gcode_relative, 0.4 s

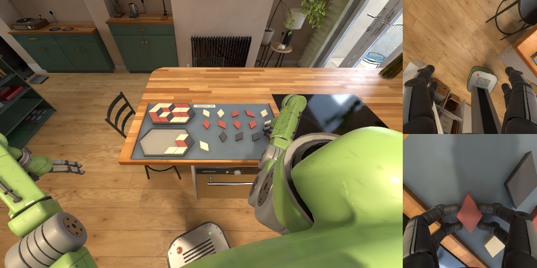R 389 -623 14, 0 0 -100, 85 52 0, 28, tips 18 -23 131, 18 21 131, -18 21 131, -18 -21 130. L 507 380 154, 0 0 -100, 29 -96 0, 126, tips 18 74 147, 18 -74 147, -18 -74 147, -18 74 147. Base. Head -25 53. Camera 101 -32 710, 55 -25 -80, -42 -91 0

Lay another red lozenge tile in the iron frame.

T1 G91 G1 X0.0 Y0.0 Z0.0 A0.0 B0.0 C0.0 S11.8
T1 M100 (thumb) 0.0 2.6 -1.4
T1 M100 (index) 0.0 -4.5 -2.0
T1 M100 (middle) 0.0 -4.9 -2.1
T1 M100 (ring) 0.0 4.1 -1.9
